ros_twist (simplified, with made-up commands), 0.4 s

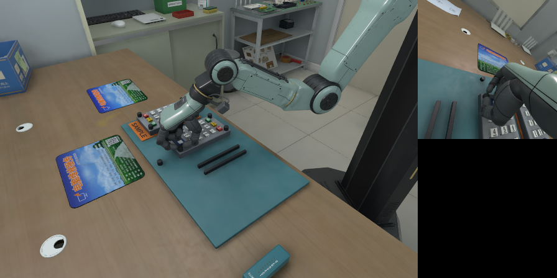R 699 129 38, 0 -1 -100, 100 6 0, 5, tips 22 39 129, 24 73 131, 8 52 89, -13 49 78. Base. Camera 656 705 522, -6 -78 -62, -100 9 -2

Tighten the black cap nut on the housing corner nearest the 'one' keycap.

twist: {linear: {x: 0.003, y: 0.003, z: 0.001}, angular: {x: 0.00, y: 0.00, z: 1.25}}
gripper: {position: 0.005}
thumb: {thumb_x: 0.000, thumb_y: 0.000, thumb_z: 0.000}
index: {index_x: 0.000, index_y: 0.000, index_z: 0.000}
middle: {middle_x: 0.000, middle_y: 0.000, middle_z: 0.000}
ring: {ring_x: 0.000, ring_y: 0.000, ring_z: 0.003}
cmd_vel: {linear: {x: 0.000, y: 0.000}, angular: {z: 0.000}}
